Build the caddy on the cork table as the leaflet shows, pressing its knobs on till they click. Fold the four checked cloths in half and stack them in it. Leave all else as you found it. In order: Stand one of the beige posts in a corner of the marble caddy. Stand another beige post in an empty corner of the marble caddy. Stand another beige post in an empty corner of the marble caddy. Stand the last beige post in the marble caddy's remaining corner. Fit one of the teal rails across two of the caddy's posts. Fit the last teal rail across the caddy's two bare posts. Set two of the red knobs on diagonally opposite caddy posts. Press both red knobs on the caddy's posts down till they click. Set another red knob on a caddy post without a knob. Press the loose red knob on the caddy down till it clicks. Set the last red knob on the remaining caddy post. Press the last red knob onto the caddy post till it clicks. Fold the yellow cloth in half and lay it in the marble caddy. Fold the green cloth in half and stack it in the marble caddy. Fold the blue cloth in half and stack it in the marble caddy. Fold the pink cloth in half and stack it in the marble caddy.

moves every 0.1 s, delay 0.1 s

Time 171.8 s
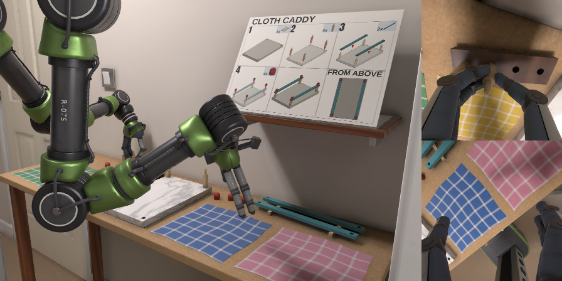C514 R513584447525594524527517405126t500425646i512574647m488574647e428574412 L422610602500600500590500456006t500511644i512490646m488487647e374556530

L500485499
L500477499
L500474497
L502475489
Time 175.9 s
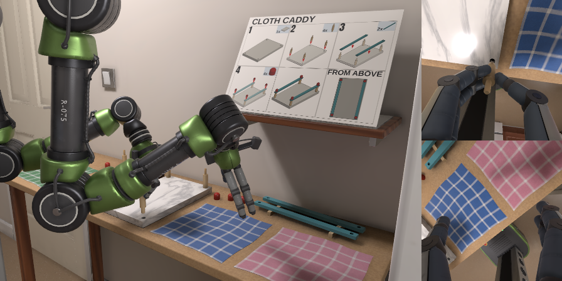C514 R514584447525594524527517405126t500425646i512574647m488574647e428574412 L451602489494600502582506443006t500511645i512491646m488487647e361574479

L499510500
L499508500500500500500
L499507500
L499506500
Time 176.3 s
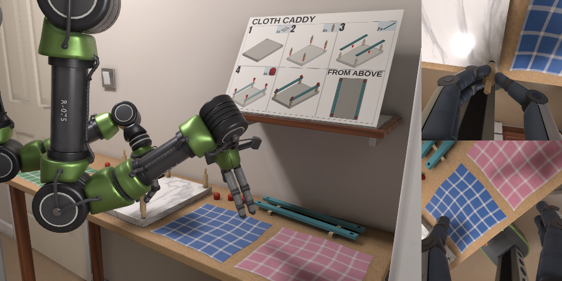C514 R514584447525594524527517405126t500425646i512574647m488574647e428574412 L451605489495600501582505443006t500511645i512491646m488487647e360575479

L499506499
L499506499
L499507499
L498507499
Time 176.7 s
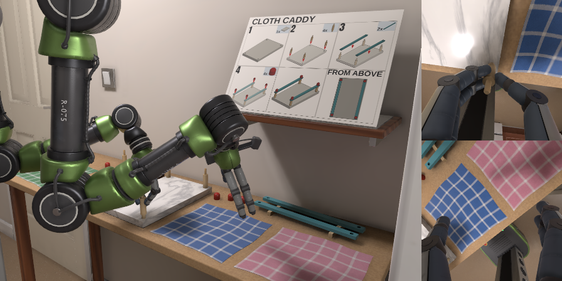C514 R514584447525594524527517405126t500425646i512574647m488574647e428574412 L451607489495600501582505443006t500511645i512491646m488487647e359575479

L499507500
L499506500
L499506500
L499506499
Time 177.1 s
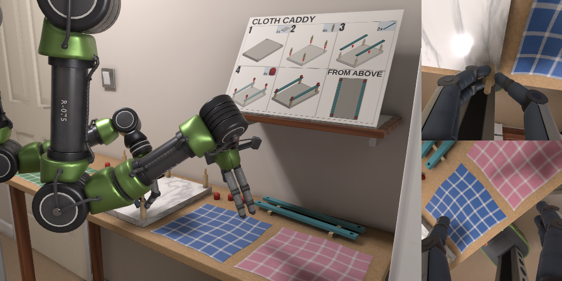C514 R514584447525594524527517405126t500425646i512574647m488574647e428574412 L451610489495600501582505443006t500511645i512491646m488487647e359575479

L499506499
Li500512495m500519491
Lt500481491i500514494m500521490
Lt500479489i500515493m500523489
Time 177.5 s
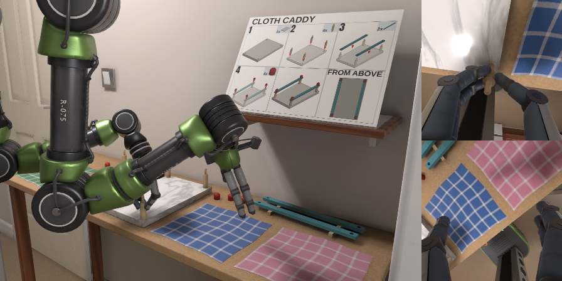C514 R513584447525594524527517405126t500425646i512574647m488574647e428574412 L451611489495600502582505443005t500511644i512491645m488487646e358575479

Lt500478488i500516492m500523488
hold
Lt500478489m500524488
Lt500489495i500508497m500513495
Lt500501500i500500501m500500501
Lt500502500i500498500m500499500
Lt500502500i500497500m500498500
L499502500t500503500i500496500m500497500
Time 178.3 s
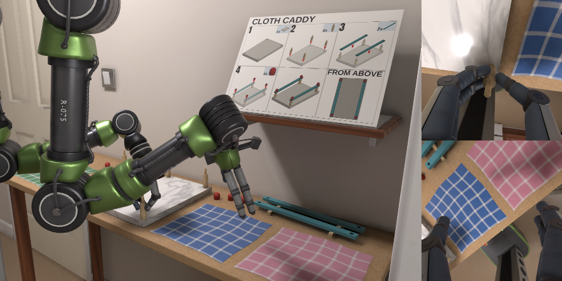C514 R514584447525594524527517405126t500425646i512574647m488574647e428574412 L451611489494600502582505443009t500514645i512489646m488485647e358575479

Lt500508500i500490500m500493499
Lt500511501i500487501m500491500
Lt500508501i500491501m500494500
hold
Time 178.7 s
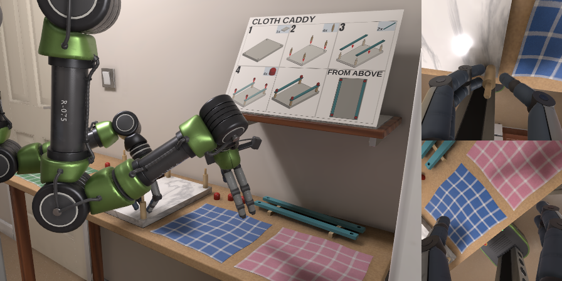C514 R514584447525594524527517405126t500425646i512574647m488574647e428574412 L451612489494600501582505443026t500522645i512479646m488478646e358575479

hold
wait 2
L499492499
L498485500
L498477500
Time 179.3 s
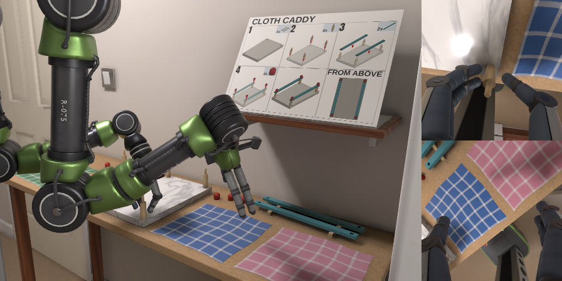C514 R514584447525594524527517405126t500425646i512574647m488574647e428574412 L451611489495600501582505443030t500524645i512477647m488477647e358575479

L498472501
L497466502
L495464506
L491471521500499500500
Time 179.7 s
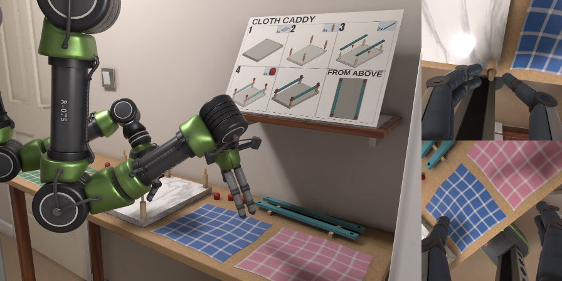C514 R514584447525594524527517405126t500425646i512574647m488574647e428574412 L451601490495600501582505443030t500524645i512477647m488477647e360575479

L486481538
L481491553500498500500
L478496560500498500500
L477499562500498499500
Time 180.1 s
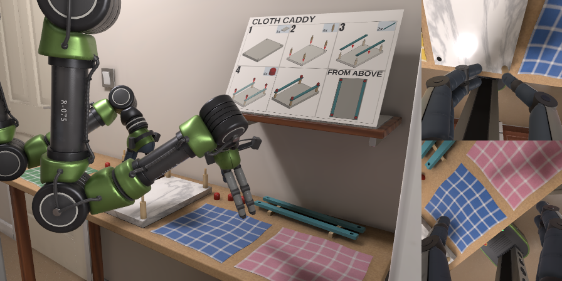C514 R514584447524594524527517405126t500425646i512574647m488574647e428574412 L447595502495600501583505444030t500524645i512477647m488477647e362574481

L477499563500498499500
L477500563501497499500
L477499563
L477499563501498500500
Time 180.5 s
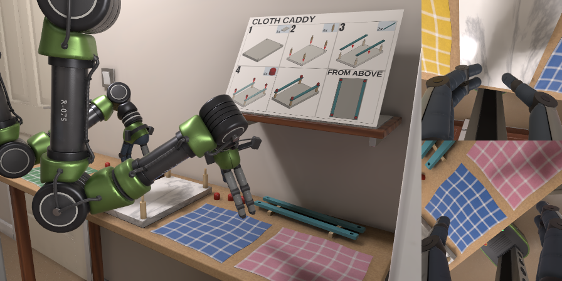C514 R514584447525594524527517405126t500425646i512574647m488574647e428574412 L439595523497600501584503446030t500524645i512477647m488477647e363574485

L478499564501498500500
L478499564500497499500
L478499564
L477499563500498499500
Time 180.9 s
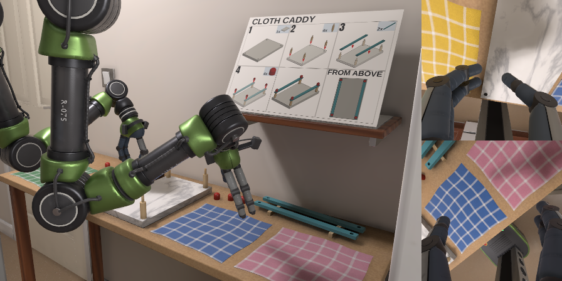C514 R514584447525594524527517405126t500425646i512574647m488574647e428574412 L432595545497600500586502449030t500524645i512477647m488477647e366573492

L477499563501498500500
L477499563501498500500
L477499563501497500500
L478499563501497499500
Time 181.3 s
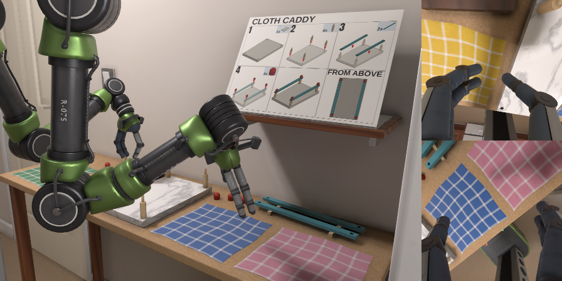C514 R514584447525594524527517405126t500425646i512574647m488574647e428574412 L425595566498600500587502451030t500524645i512477647m488477647e369570504

L478499563
L478499563501498499500
L477498562501498499500
L478498559501498499500
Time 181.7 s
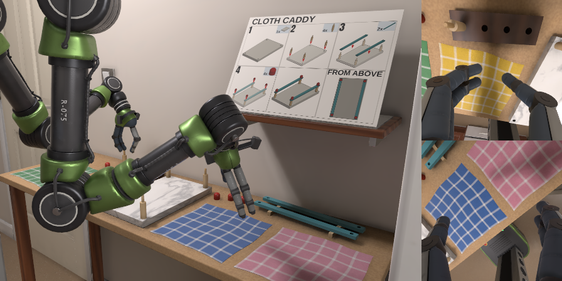C514 R513584447525594524527517405126t500425646i512574647m488574647e428574412 L418595587499600500588501453030t500524645i512477647m488477647e370564517

L480500554500498499500
L485508543500498500500
L489516530
L494523516501499500500
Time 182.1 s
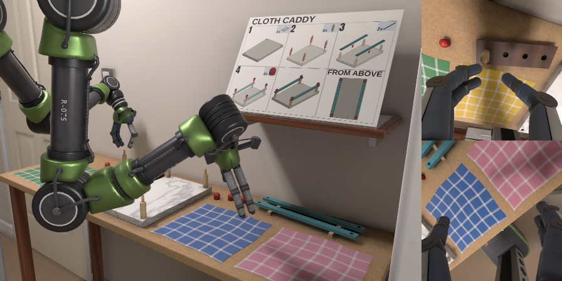C514 R513584447525594524527517405126t500425646i512574647m488574647e428574412 L412596605500600499589500455030t500524645i512477647m488477647e370556531

L497525507
L499524501
L499522499
L500518499
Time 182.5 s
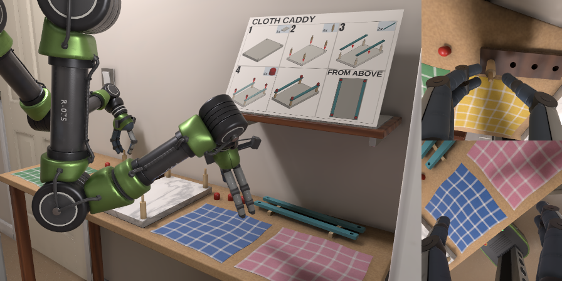C514 R513584447525594524527517405126t500425646i512574647m488574647e428574412 L411605608500600500590500456030t500524645i512477647m488477647e370555533

L500515499
L500509499
hold
hold
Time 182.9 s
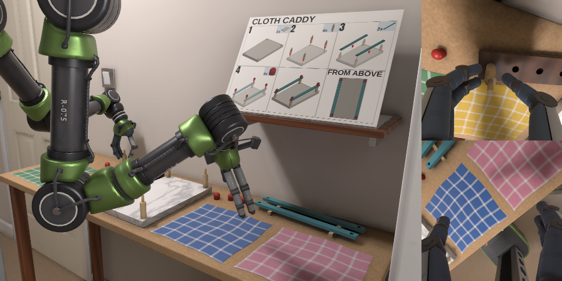C514 R513584447525594524527517405126t500425646i512574647m488574647e428574412 L411610608500600500590500456030t500524645i512477647m488477647e370555533

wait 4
L500499499
hold
hold
Lt500495500i500505500m500505500
hold
Lt500495500i500505500m500505500
